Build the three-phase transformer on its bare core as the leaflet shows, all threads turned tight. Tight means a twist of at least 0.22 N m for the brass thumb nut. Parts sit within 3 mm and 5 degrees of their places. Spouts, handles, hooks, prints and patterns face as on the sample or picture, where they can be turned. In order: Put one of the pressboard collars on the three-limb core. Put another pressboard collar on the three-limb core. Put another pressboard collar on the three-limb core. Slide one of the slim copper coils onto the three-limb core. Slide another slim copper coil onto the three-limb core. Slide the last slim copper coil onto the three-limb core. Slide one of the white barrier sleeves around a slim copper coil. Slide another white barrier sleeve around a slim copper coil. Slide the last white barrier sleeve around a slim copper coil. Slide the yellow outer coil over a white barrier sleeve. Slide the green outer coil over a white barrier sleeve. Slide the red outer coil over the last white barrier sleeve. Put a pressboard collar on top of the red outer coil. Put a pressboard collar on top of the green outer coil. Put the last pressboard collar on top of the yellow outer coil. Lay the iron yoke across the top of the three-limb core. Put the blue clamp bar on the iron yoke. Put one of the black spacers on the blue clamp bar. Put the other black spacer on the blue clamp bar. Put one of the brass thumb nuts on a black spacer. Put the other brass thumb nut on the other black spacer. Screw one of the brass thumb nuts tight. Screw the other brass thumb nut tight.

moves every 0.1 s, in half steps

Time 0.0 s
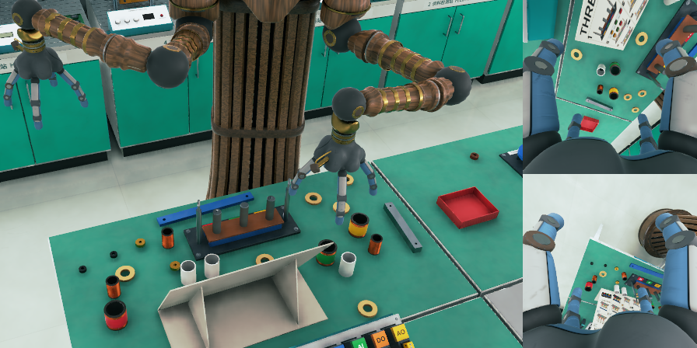C540 R350757633500600500600500506195t500390679i609500679m500609679r391500679e446699598 L559769562500600500400500495195t500610679i610500679m500390679r390500679e641719623

R501498502 L502498504
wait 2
R502500504503500501500
hold
R502502504504500500500
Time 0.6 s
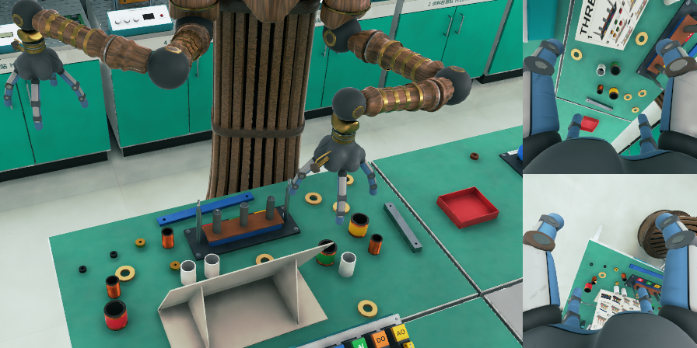C540 R350757633500600502600500506195t500390679i609500679m500609679r391500679e447700598 L559769562500600500400500495195t500610679i610500679m500390679r390500679e641719623

R502502505506502499500e510506498
R502502504509502500500e512508497
R502500504510500502500 L501498502
R502502505512500501500e515514495
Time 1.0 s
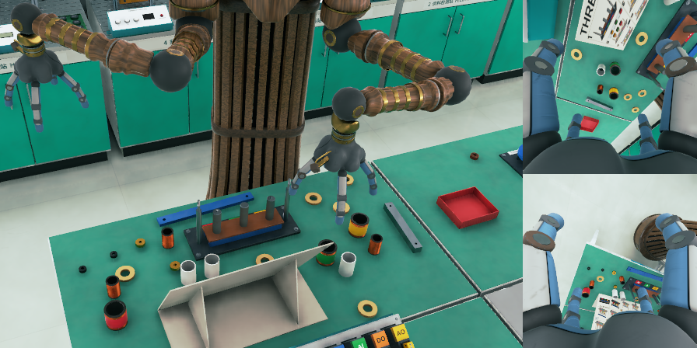C540 R350758634499600509600500505195t500390679i609500679m500609679r391500679e448701597 L559769562500600500400500495195t500610679i610500679m500390679r390500679e641719623

R502504505512502501500
R500502504512502503500e515514495
R500502504515502504500e520514496
R500502504517500504500
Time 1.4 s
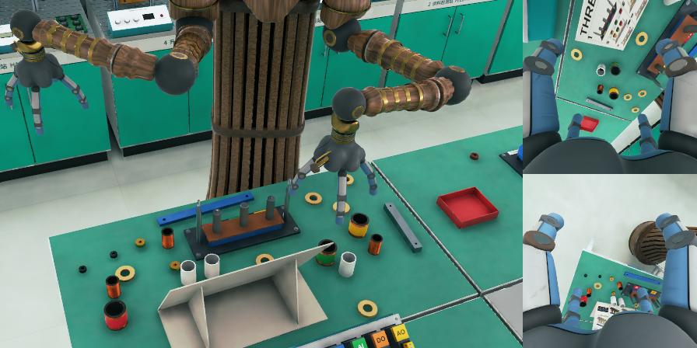C540 R350759635497598519600502503195t500390679i609500679m500609679r391500679e451703597 L559769562500600500400500495195t500610679i610500679m500390679r390500679e641719623

R500502504519500505500e522522495
R499500503520500506500e524518496
R499498503518500507500e524520496
R498498501521500508500e524522496
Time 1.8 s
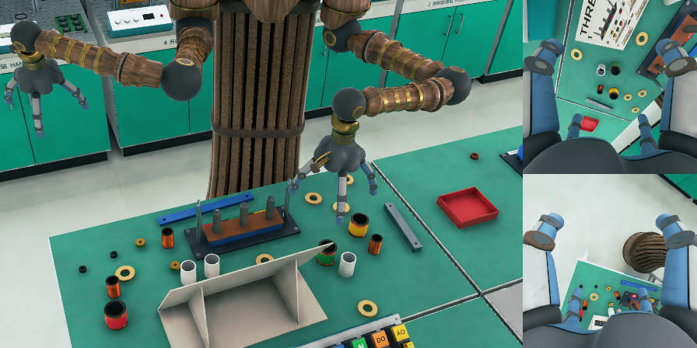C540 R349759635493594534600506504195t500390679i609500679m500609679r391500679e455707596 L559769562500600500400500495195t500610679i610500679m500390679r390500679e641719623

R496496502522500510500e524526496
R495494498523500512500e524528496
R492492497525498513500e529530496
R491488495526496515500e527530497
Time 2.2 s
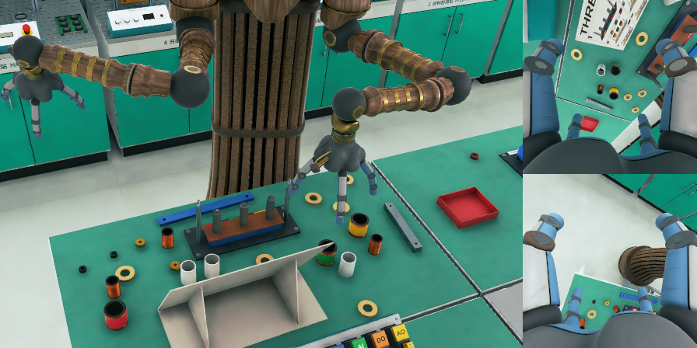C540 R347757635484585550599514507195t500390679i609500679m500609679r391500679e460712595 L559769562500600500400500495195t500610679i610500679m500390679r390500679e641719623

R492486491524496516500e531534497
R492484486525496517500e530534498
R489482481526494519500e530530500
R490480476527492521500e533532501
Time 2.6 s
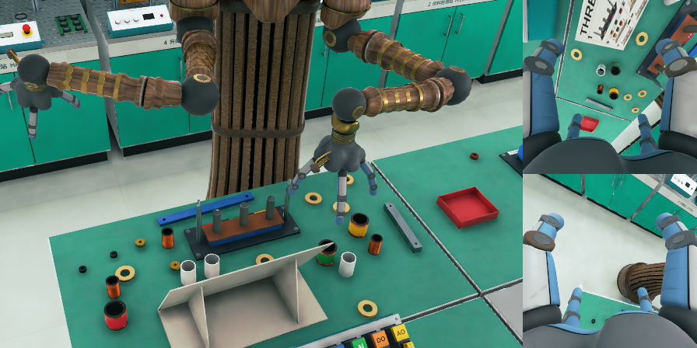C540 R345753631471571564596526514195t500390679i609500679m500609679r391500679e466718595 L559770562500600500400500495195t500610679i610500679m500390679r390500679e641719623

R487478471528490523500e533538501
R488474464526488526500e538540503
R490474456525486528500e537540504
R492472447525484528500e537540505
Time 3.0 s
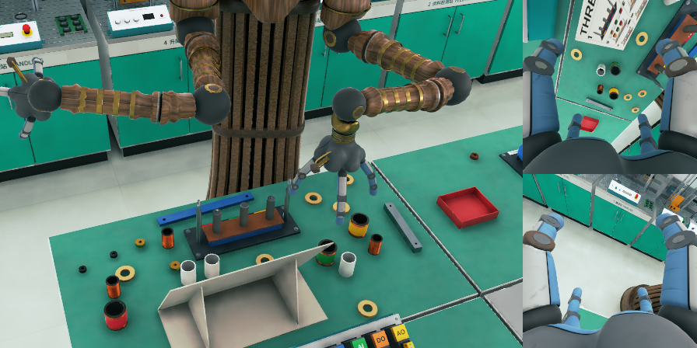C540 R341747622453550573587540529195t500390679i609500679m500609679r391500679e474725595 L559769562500600500400500495195t500610679i610500679m500390679r390500679e641719623

R492470438524480529500e537538505
R495472428524478529500e534544507
R500470419523476532500e534548509
R504472411521472532500e538546512
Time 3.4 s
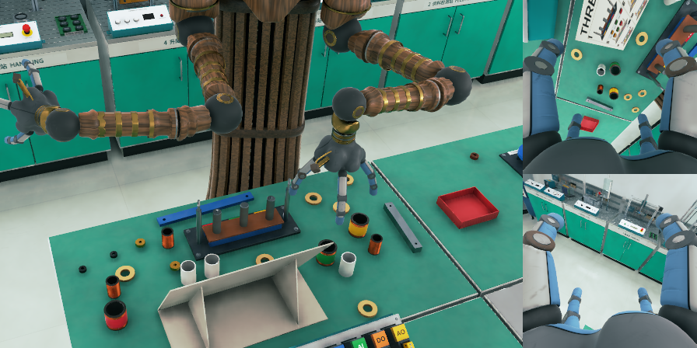C540 R340740605432524569570551550195t500390679i609500679m500609679r391500679e481733597 L559769562500600500400500495195t500610679i610500679m500390679r390500679e641719623

R510474399521468532500e539546514
R519478389520466531500e537546514
R528484379518464531500e538546516
R538488368518460531500e539548520
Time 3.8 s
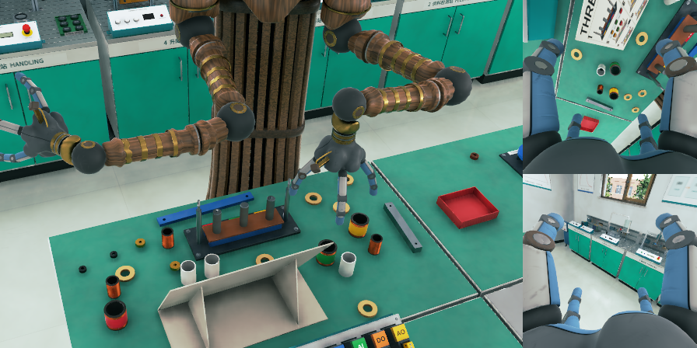C540 R343735582416501554545555570195t500390679i609500679m500609679r391500679e490742600 L559770562500600500400500495195t500610679i610500679m500390679r390500679e641719623

R548494361517456530500e537548521
R561504355516454526500e536550523
R574512350517452523500e535550524
R586520347520448522500e535548526
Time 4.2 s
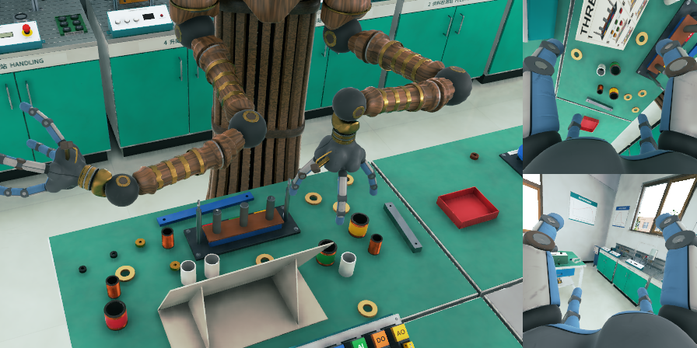C540 R359735544405475517503550587195t500390679i609500679m500609679r391500679e499751605 L559769562500600500400500495195t500610679i610500679m500390679r390500679e641719623

R597526348527448517500e539542529
R604524358538452512500e539532529
R591514384550460509500e536516523
R564500422556474508500
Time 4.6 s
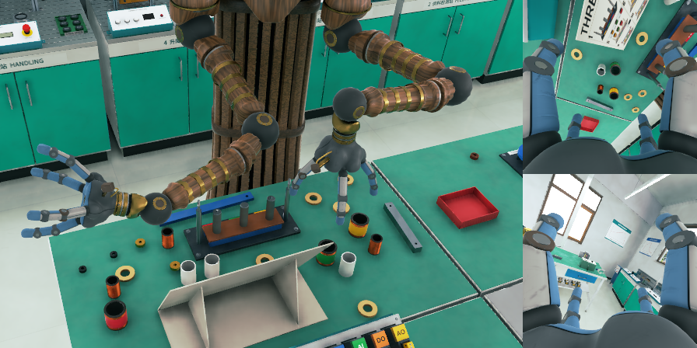C540 R378739516407468482473525593195t500390679i609500679m500609679r391500679e508757612 L559769562500600500400500495195t500610679i610500679m500390679r390500679e641719623

R537490455556486508500
R524486474552492508500
R518484481550494509500e518482507
R516486486550494509500e519484509
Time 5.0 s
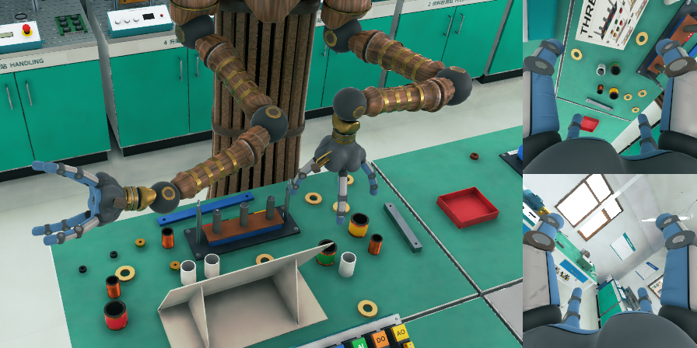C540 R386737507411475461466480592195t500390679i609500679m500609679r391500679e515753614 L559769562500600500400500495195t500610679i610500679m500390679r390500679e641719623

R517488488550494509500e518480507
R520490487549494511500
R521492489549492513500
R523496492549490513500
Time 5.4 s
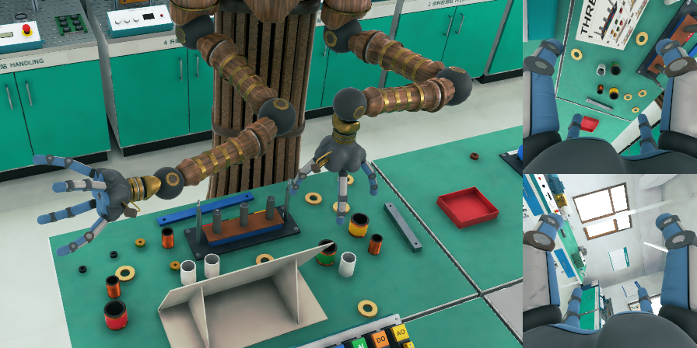C540 R391736503416484449465444575195t500390679i609500679m500609679r391500679e520748617 L559769562500600501400500495195t500610679i610500679m500390679r390500679e641719623

R522500495549490513500e517478508
R524504496550490515500
R525504498549488518500
R524506500549486518500
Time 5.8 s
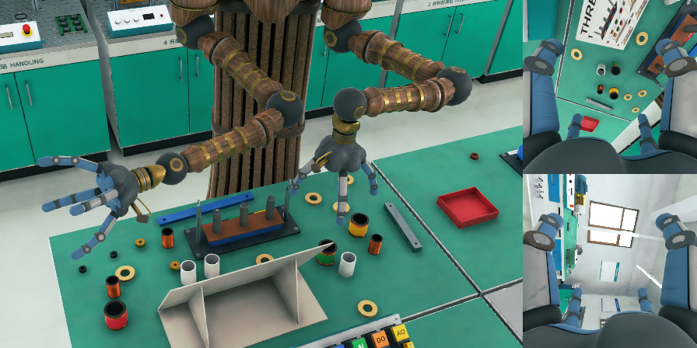C540 R397737501422495438469416545195t500390679i609500679m500609679r391500679e525743620 L559769562500600501400500495195t500610679i610500679m500390679r390500679e641719623

R525510502549484518500e515472509
R521508502549480518500
R509504500541478513500
R488500499528478505500e482496484
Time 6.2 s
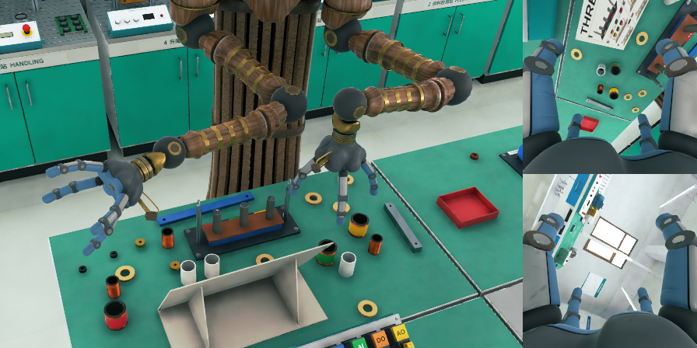C540 R402739501432509427476404511195t500390679i609500679m500609679r391500679e527740622 L559769562500600500400500495195t500610679i610500679m500390679r390500679e641719623

R473492494516480497500e466502471
R464484492507482490500e455522467
R462482493501482488500e445532463
R465480496501480488500e446534467
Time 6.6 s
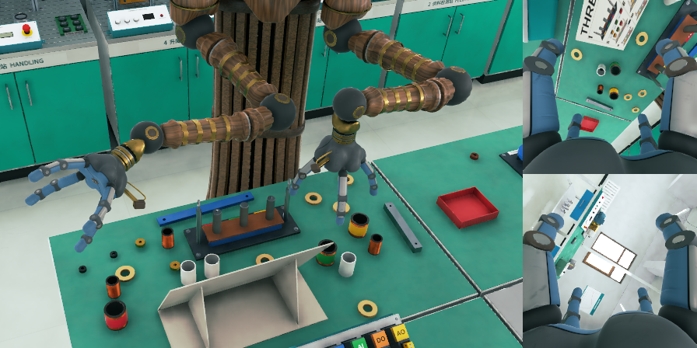C540 R396737499442516420470405502195t500390679i609500679m500609679r391500679e519743616 L559769562500600500400500495195t500610679i610500679m500390679r390500679e641719623

R471482499501480488500e442540468
R477486502503480488500e438538468
R482490504505480487500e437538471
R486492508505480487500e436538473
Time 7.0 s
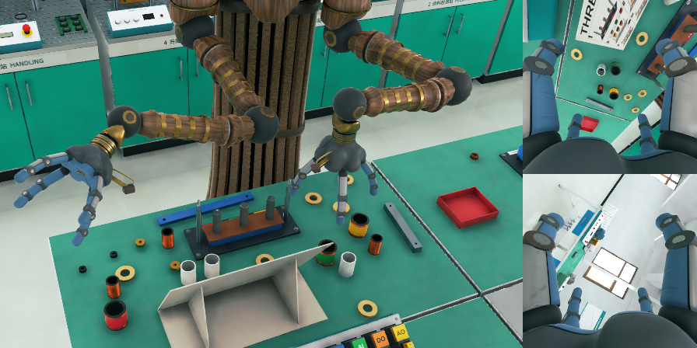C540 R392734498458525413461408493195t500390679i609500679m500609679r391500679e508750609 L559769562500600500400500495195t500610679i610500679m500390679r390500679e641719623

R490496511507480486500e433542477
R492502512507482482500e427544478
R490506511503484472500e417552480
R485508506497488464500e410556483
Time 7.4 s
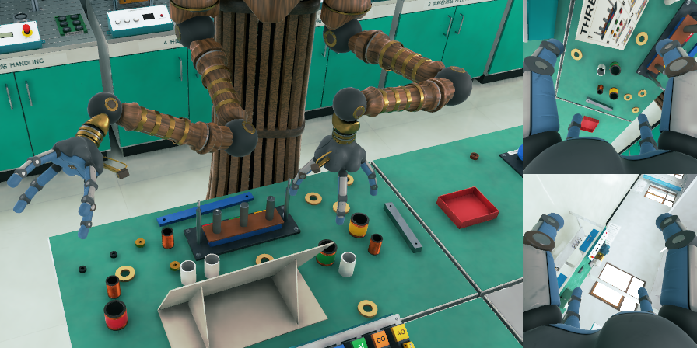C540 R391735500473534410447417484195t500390679i609500679m500609679r391500679e493759605 L559769562500600500400500495195t500610679i610500679m500390679r390500679e641719623

R481514502495494459500e412554488
R480518500494498457500e417550495
R480522500493500455500e421548500
R482528504497502453500e425546502
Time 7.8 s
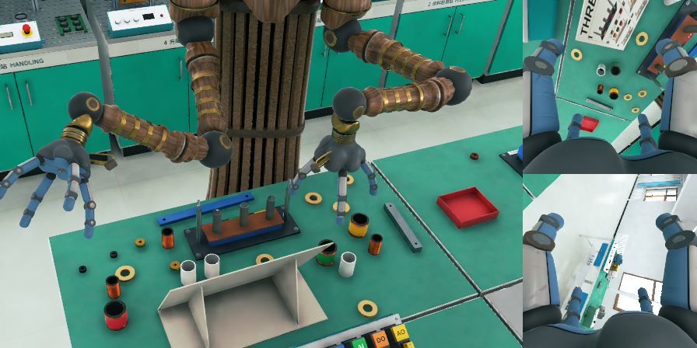C540 R388739500484538409426435486195t500390679i609500679m500609679r391500679e476770604 L559769562500600500400500495195t500610679i610500679m500390679r390500679e641719623

R486536504500502454500e426546506
R491546504501500454500e429546512
R498560501505500452500e433546516
R516590493511496445500e443548520
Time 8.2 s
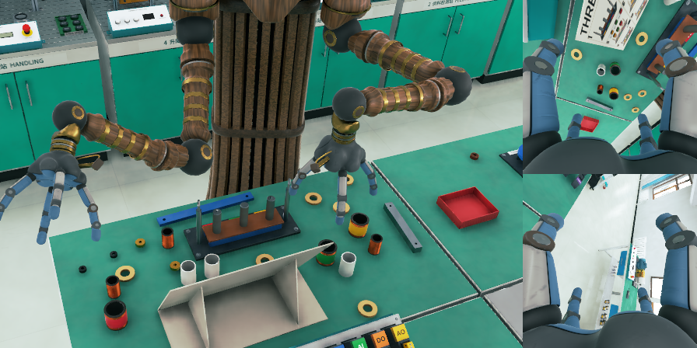C540 R387750500497544410407465486195t500390679i609500679m500609679r391500679e461780606 L559769562500600500400500495195t500610679i610500679m500390679r390500679e641719623

R557630475516488436500e463550525
R597644457513478435500e481548526
R605604452502470449500e487532519
R583536461489466465500e476510506
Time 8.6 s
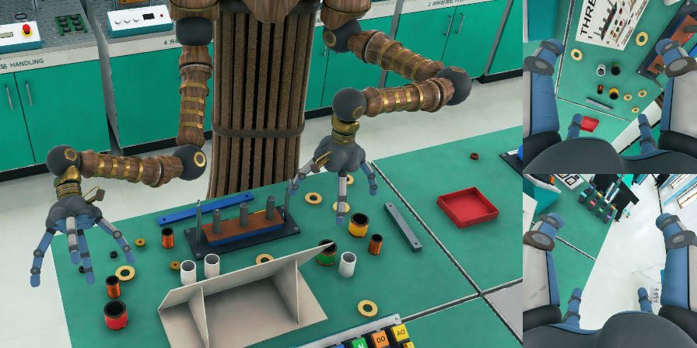C540 R405776492530546416405509471195t500390679i609500679m500610679r391500679e456789611 L559770562500600500400500495195t500610679i610500679m500390679r390500679e641719623

R554480474481468476500e462494497
R529450485475470483500e451488493
R516436493470472487500e447484493
R508432499470474487500e446484495
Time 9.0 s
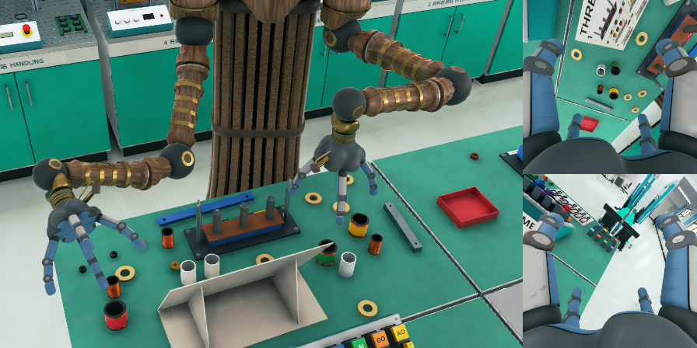C540 R415766488556524421417514446195t500390679i609500679m500610679r391500679e447788610 L559769562500600500400500495195t500610679i610500679m500390679r390500679e641719623

R503430503469476485500e446482495
R498430510469476485500e444482496
R492432517469478485500e445482498
R485434522469480485500e446484502
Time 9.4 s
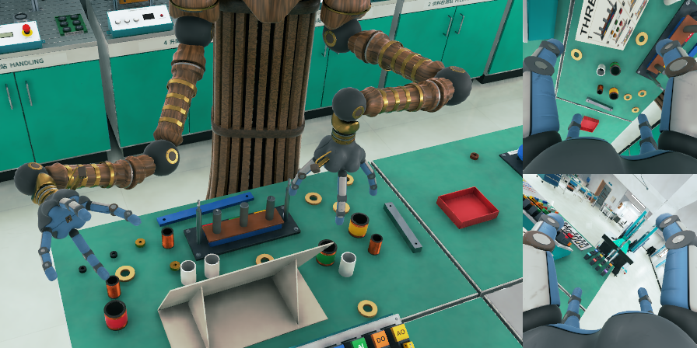C540 R414752490570501429429510430195t500390679i609500679m500610679r391500679e436785610 L559769562500600500400500495195t500610679i610500679m500390679r390500679e641719623

R479434527469482485500e446482502
R472436530471484484500e445482504
R462442534474486485500e440482507
R458462534483488496500e434482514
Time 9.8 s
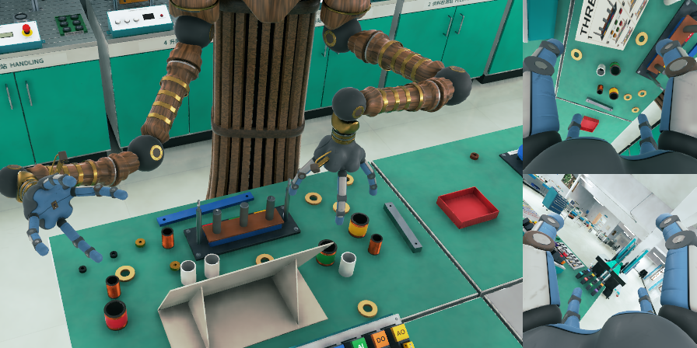C540 R408739497577481439438502421195t500390679i609500679m500610679r391500679e425782611 L559769562500600500400500495195t500610679i610500679m500390679r390500679e641719623

R464494527497494512500e433486516
R472528517512502527500e443494519
R475550509521506537500e450496520
R475560507524508540500e452494519
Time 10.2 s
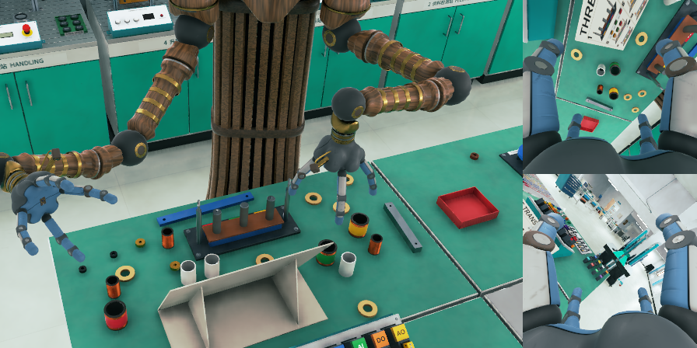C540 R401747499578504438438496422195t500390679i609500679m500610679r391500679e412782616 L559769562500600500400500495195t500610679i610500679m500390679r390500679e641719623

R474562509525508537500e456496519
R478556510522506536500e461492515
R492540506515500539500e467484510
R517518499506492539500e474474500
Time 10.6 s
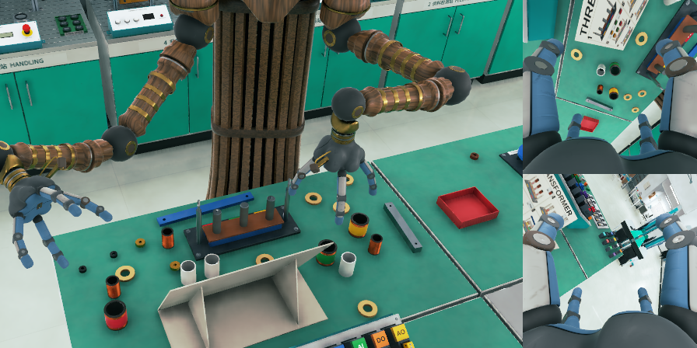C540 R397759500572531438437491423195t500390679i609500679m500610679r391500679e404781620 L559769562500600500400500495195t500610679i610500679m500390679r390500679e641719623

R541500493499484538500e482466493
R558488488492478536500e489460485
R566480486487474534500e492456482
R569482487487472534500e494454481
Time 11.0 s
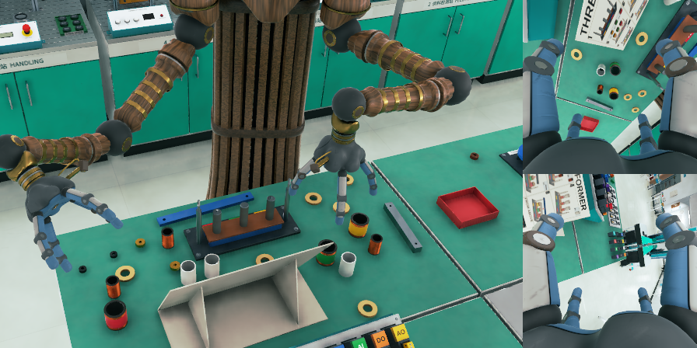C540 R408759498570547446455471416195t500390679i609500679m500610679r391500679e401774618 L559769562500600500400500495195t500610679i610500679m500390679r390500679e641719623

R564486492488472532500e496454480
R559490494489472531500e495454485
R551496497489472531500e497454484
R546498500491474528500e499456483
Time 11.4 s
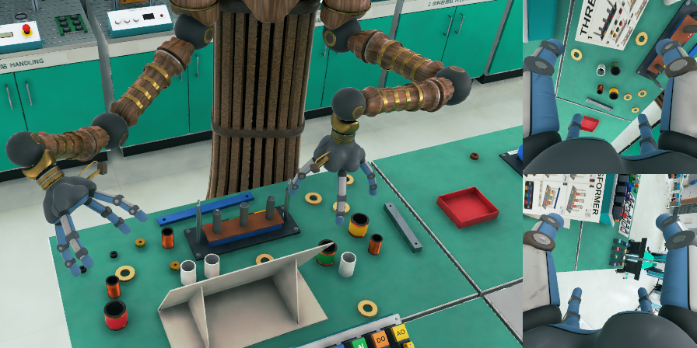C540 R421758496566562457486454412195t500390679i609500679m500610679r391500679e399765615 L559769562500600500400500495195t500610679i610500679m500390679r390500679e641719623

R544502500492474527500e502458484
R539508500492474527500e502458484
R534508503492474527500e501458487
R527510506493476525500e499460487
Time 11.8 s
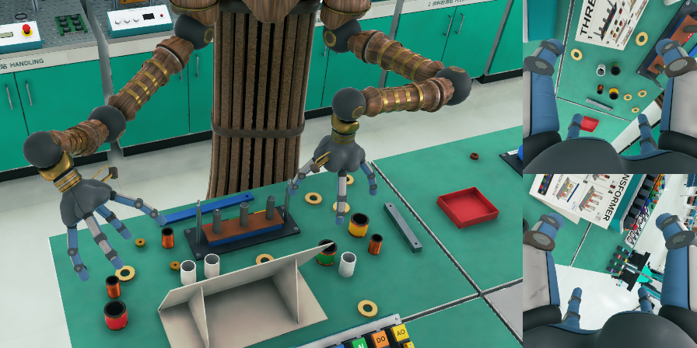C540 R429761496560573466513449415195t500390679i609500679m500610679r391500679e398758613 L559769562500600500400500495195t500610679i610500679m500390679r390500679e641719623

R522512506495478524500e501462488
R516514506497478523500e503460488
R512516508497478523500e504460485
R510514507497478523500e506462489
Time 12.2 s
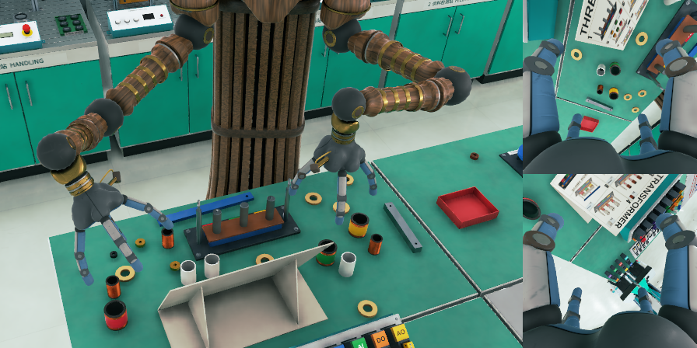C540 R432765497551582474536451420195t500390679i609500679m500610679r391500679e397751612 L559769562500600500400500495195t500610679i610500679m500390679r390500679e641719623

R506514508497478523500e507466490
R502516510498480521500e504466489
R498516510500482520500e507468490
R493516510500482520500e510468487
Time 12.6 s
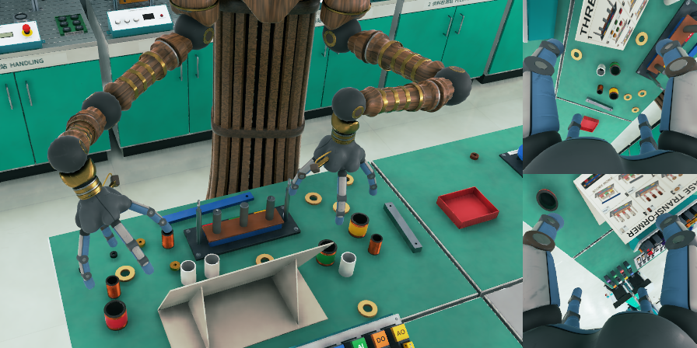C540 R431769498543588479553457427195t500390679i609500679m500610679r391500679e397745611 L559769562500600500400500495195t500610679i610500679m500390679r390500679e641719623

R493514510501482517500e510468489
R491516510501484517500e506470493
R487514510501484517500e508470492
R484512509501484517500e510474493
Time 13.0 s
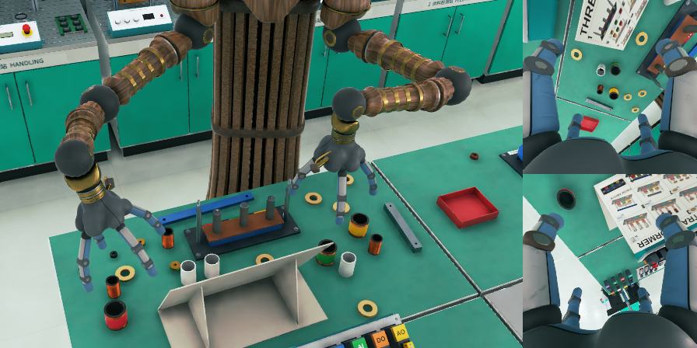C540 R428773500532594485569466436195t500390679i609500679m500610679r391500679e396739610 L559769562500600500400500495195t500610679i610500679m500390679r390500679e641719623

R482510510502486514500e511474491
R483510512502486514500e508476494
R481510511502486514500e511476491
R481508511504488514500e513476494
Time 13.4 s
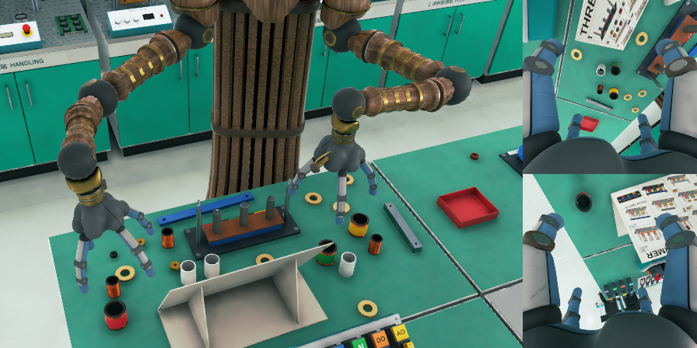C540 R423776502523597489579475443195t500390679i609500679m500610679r391500679e395735610 L559769562500600500400500495195t500610679i610500679m500390679r390500679e641719623

R481508511503490512500e512482493
R481506511503490512500e512482493
R479508511503490512500e511480491
R480504509502490510500e512482493
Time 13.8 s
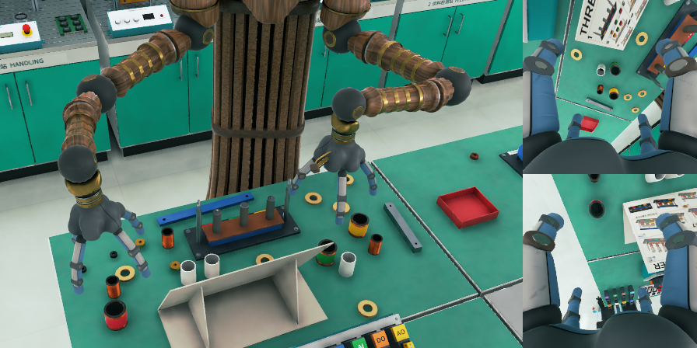C540 R418778503515599493585484449195t500390679i609500679m500610679r391500679e395731611 L559769562500600500400500495195t500610679i610500679m500390679r390500679e641719623

R480502509502490510500e515486494
R481504511502492510500e514486492 Le497502497
R481504511504492509500e515486494
R481502511503494507500e512484493
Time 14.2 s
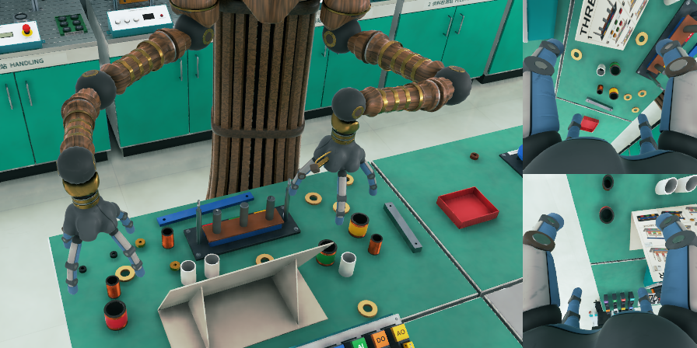C540 R413780505509600496589490455195t500390679i609500679m500610679r391500679e395728611 L559769562500600500400500495195t500610679i610500679m500390679r390500679e641719623

R484500509503494507500
R484500509501494506500
R486502508501494506500
R486500508502496505500
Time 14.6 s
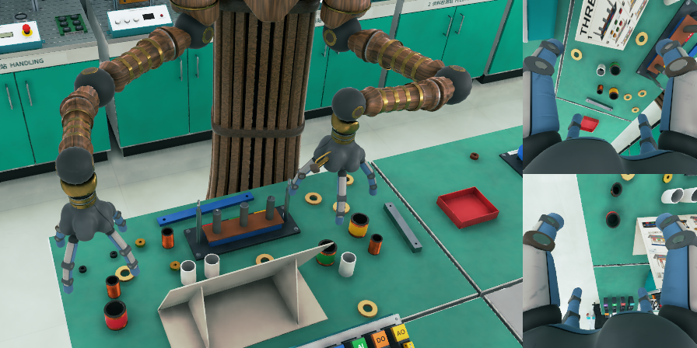C540 R409780506504600498591495459195t500390679i609500679m500610679r391500679e394726611 L559769562500600500400500495195t500610679i610500679m500390679r390500679e641718623

R488498507502496505500e516486491
R490498507502496505500
R490496507
R494498507501498502500
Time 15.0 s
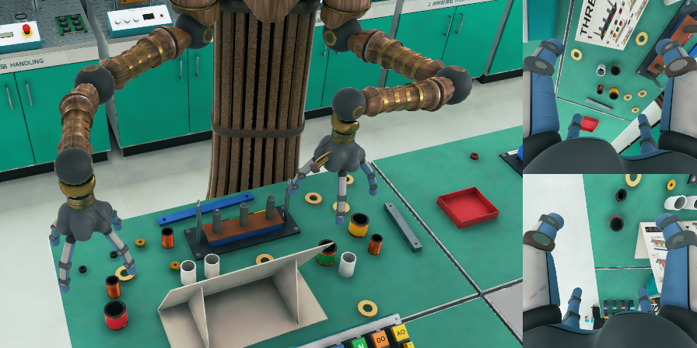C540 R406780507502600499592498461195t500390679i609500679m500610679r391500679e394724611 L559769562500600500400500495195t500610679i610500679m500390679r390500679e641718623

R494500507501498502500
R495500504501498502500
R497498503
R500496504501500502500
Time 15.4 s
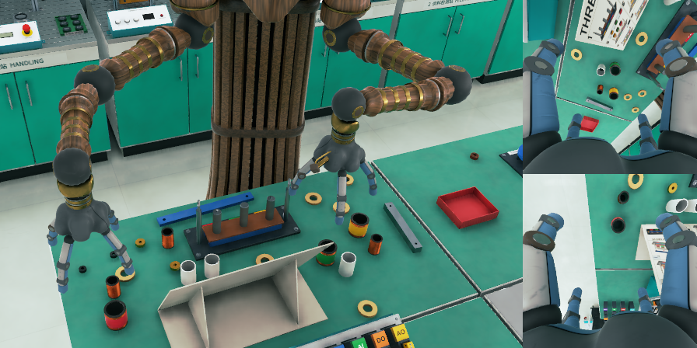C540 R405781507501600500592499462195t500390679i609500679m500610679r391500679e394724611 L559769562500600500400500495195t500610679i610500679m500390679r390500679e641718623

hold
hold
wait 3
R505496507
hold
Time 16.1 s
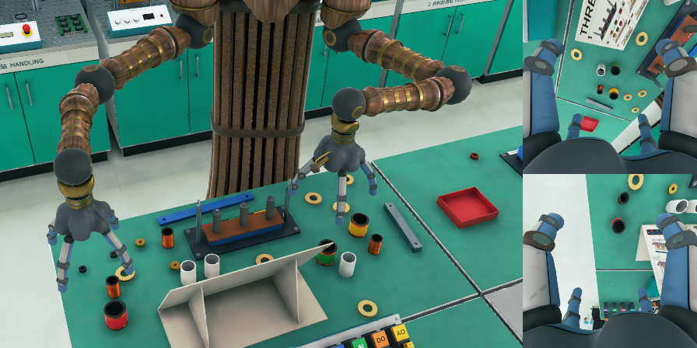C540 R405780507500600500592500462195t500390679i609500679m500610679r391500679e394724611 L559769562500600500400500495195t500610679i610500679m500390679r390500679e641718623

hold
hold
R503510512500508500500 L513506501500510500500e501494502
R504524524500514500500t500503500i497500500m500497500r503500500e482514510 L528516499500522500500t500497500i497500500m500503500r503500500e512486512
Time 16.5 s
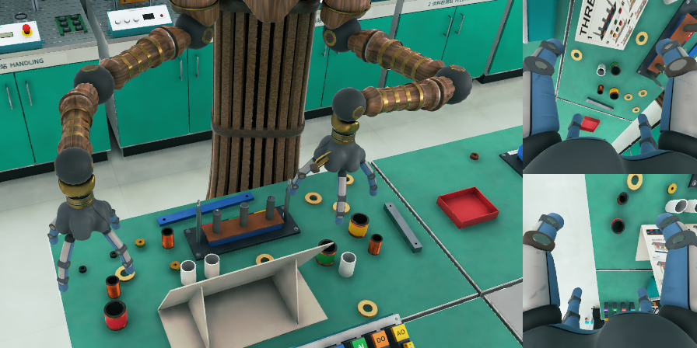C540 R406781508500600500591500460195t500390679i609500679m500610679r391500679e393724612 L560770562501600501400501498195t500610679i610500679m500390679r390500679e642717624

R504542540498516501500t500508500i492500500m500492500r508500500 L543532494498524501500t500492500i491500500m500509500r509500500e523502518
R507554551498516501500t500512500i488500500m500488500r512500500 L556550493498522501500t500488500i488500500m500512500r512500500
R509570560499516498500t500510500i489500500m500489500r511500500 L565566489499522503500t500490500i489500500m500511500r511500500
R508576564501516497500t500507500i489500500m500489500r511500500 L568574486501520502500t500492500i489500500m500511500r511500500
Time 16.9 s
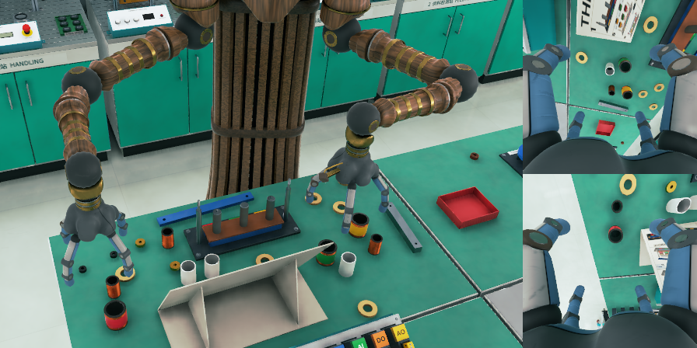C540 R407793518499600499586500449175t500403679i597500679m500597679r403500679e381732620 L571780560500600500401500516175t500598679i597500679m500403679r403500679e649721629

R509578566502514499500t500505500i489500500m500489500r511500500e459550542 L566578482500518500500t500495500i489500500m500511500r511500500
R509578566500512500500t500505500i489500500m500489500r511500500 L564578481497516499500t500495500i489500500m500511500r511500500
R507578567502512499500t500506500i489500500m500489500r511500500 L561582480497516499500t500494500i489500500m500511500r511500500
R507578567501512497500t500508500i489500500m500489500r511500500 L558582477499516498500t500492500i489500500m500511500r511500500
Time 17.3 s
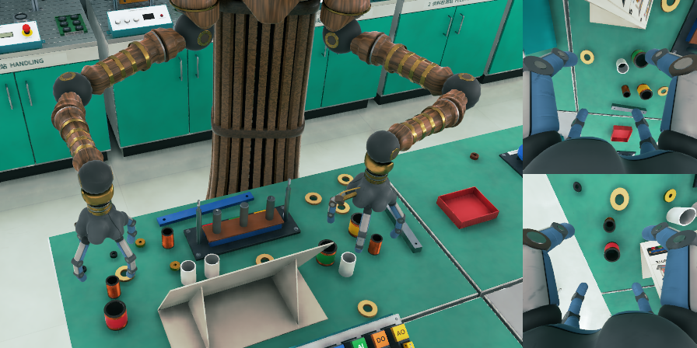C540 R408811532499600499580500440155t500410679i584500679m500584679r416500679e372744631 L585798555500600500404500529154t500590679i584500679m500416679r416500679e654731634

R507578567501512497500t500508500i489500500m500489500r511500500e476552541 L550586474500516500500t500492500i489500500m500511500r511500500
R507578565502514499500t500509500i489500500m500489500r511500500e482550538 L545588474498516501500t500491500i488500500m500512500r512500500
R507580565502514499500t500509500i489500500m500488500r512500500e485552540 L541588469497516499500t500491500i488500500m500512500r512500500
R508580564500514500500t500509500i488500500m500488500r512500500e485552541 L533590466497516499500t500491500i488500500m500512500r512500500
